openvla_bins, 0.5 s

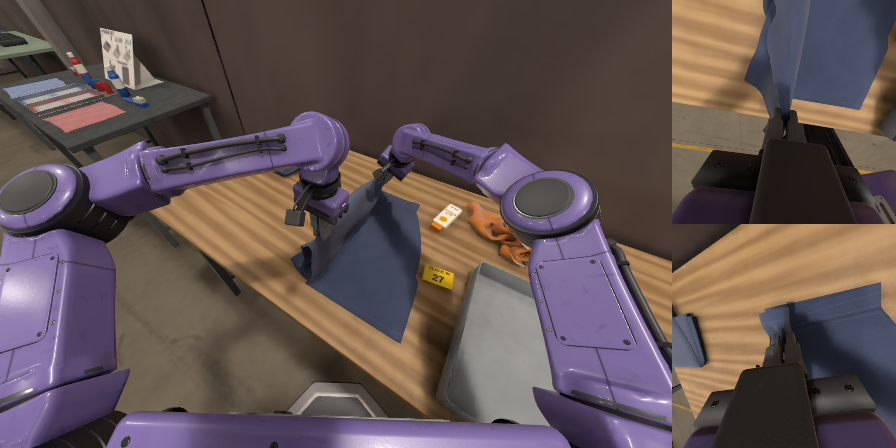R 169 -159 763, -10 24 97, 77 63 -7, 8. L -30 16 491, -2 65 76, 83 44 -35, 9. Base. Camera 586, 0 -66 -75

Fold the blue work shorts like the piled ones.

145 144 131 130 117 133 17 168 161 128 138 117 137 15 128 128 128
